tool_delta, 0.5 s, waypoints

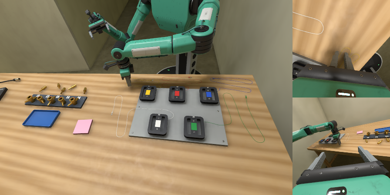R -363 401 980, 36 16 -92, -93 14 -34, 110. L -176 562 641, 0 100 0, -12 0 99, 19. Camera 586, -10 74 67, 99 13 0

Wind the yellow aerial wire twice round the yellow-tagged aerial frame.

R500500500 L501500516
